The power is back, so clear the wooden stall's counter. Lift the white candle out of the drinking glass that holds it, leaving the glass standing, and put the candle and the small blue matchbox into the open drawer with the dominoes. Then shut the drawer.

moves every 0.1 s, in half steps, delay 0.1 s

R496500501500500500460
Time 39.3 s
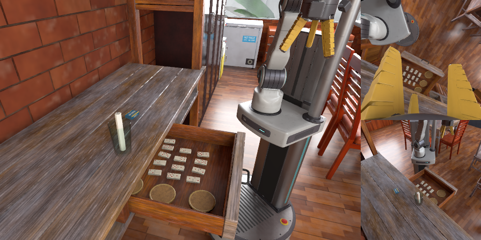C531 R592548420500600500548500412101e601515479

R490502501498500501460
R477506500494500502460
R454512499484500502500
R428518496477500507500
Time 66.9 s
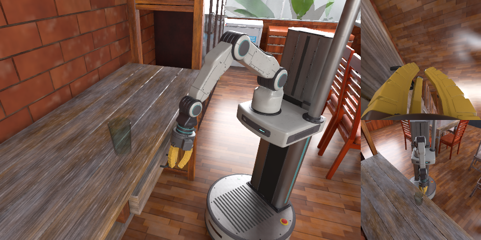C531 R496657419479596484595517473016e547552457

R484496502
R484496502
R482496503
R480496504
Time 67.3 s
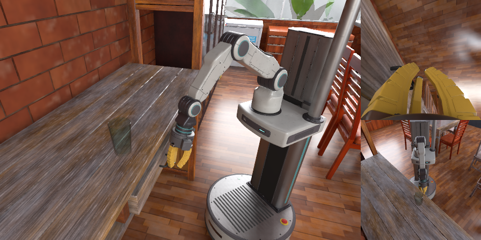C531 R495657419479596484595517473016e546553458

R497500503500500500500
hold
R496500501
hold
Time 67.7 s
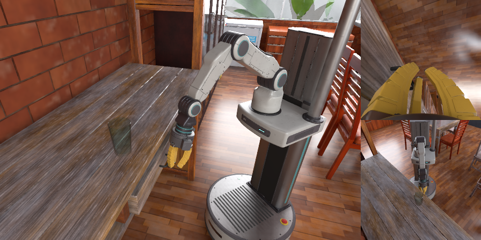C531 R495657419479597484595517474017e546553458

R494500502
hold
hold
R502498499
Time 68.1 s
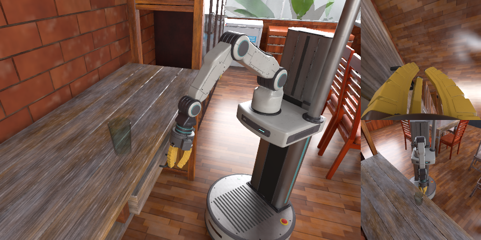C531 R495657419479597484595517474017e546553458

R513496494499502498540
R534486488499504496540
R557474482500504494540
R563454480502502491540
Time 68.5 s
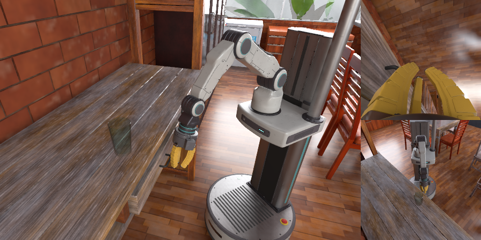C531 R500655417480597484595515472018e548551457

R556432484504502491540
R547422489505500490540
R539422491507500490500
R529438492506500492500
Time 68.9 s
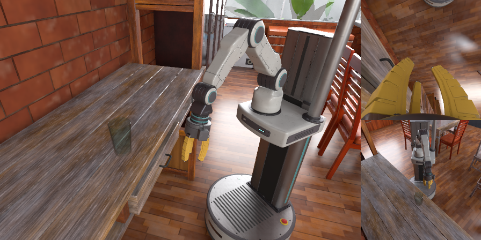C531 R512641414487598488595509471051e557541457

R517460495
R508480500501500498500
R502490499
R500498500
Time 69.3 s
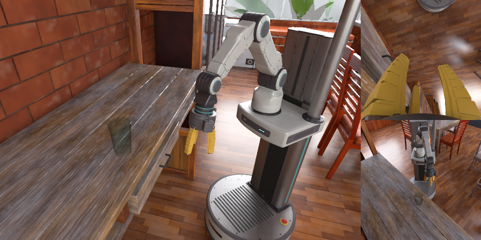C531 R516633413490599490596507471071e562537459

hold
hold
hold
hold
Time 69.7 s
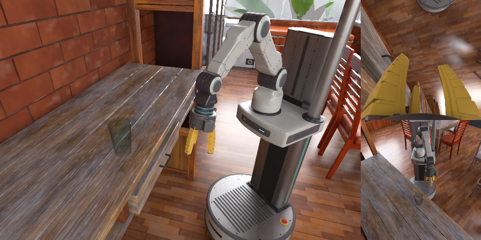C531 R516633413490599490596507471071e562537459

hold
hold
hold
hold
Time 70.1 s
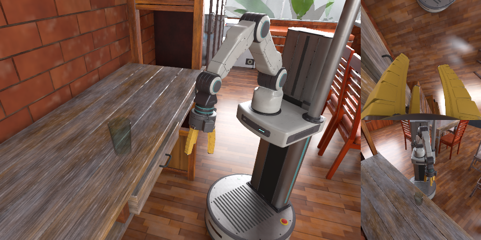C531 R516633413490599490596507471071e562537459

hold
hold
hold
hold
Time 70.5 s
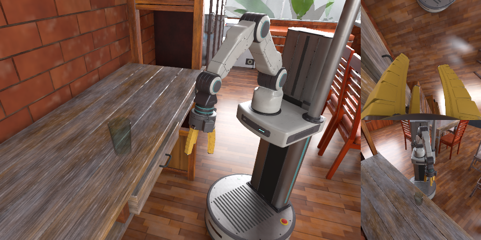C531 R516633413490599490596507471071e562537459

hold
hold
hold
hold
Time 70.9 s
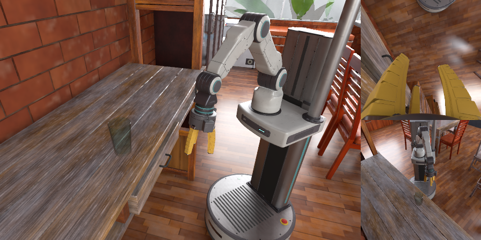C531 R516633413490599490596507471071e562537459

done
